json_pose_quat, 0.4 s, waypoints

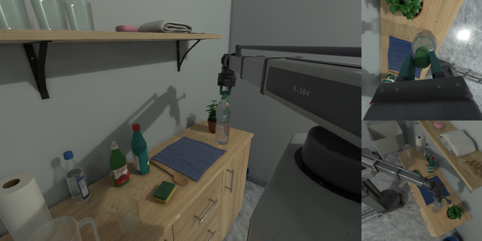R 570 -597 341, 16 -19 -97, -87 -49 -5, 35. Base. Camera 109 359 608, 59 -70 -39, -77 -63 -4
{"arm": {"position": [0.570, -0.597, 0.341], "rotation": [0.039, 0.855, -0.504, 0.117], "gripper": 0.035}, "base": [0.000, 0.000, 0.000]}

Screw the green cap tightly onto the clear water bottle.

{"arm": {"position": [0.573, -0.600, 0.339], "rotation": [0.030, 0.858, -0.506, 0.087], "gripper": 0.000}}
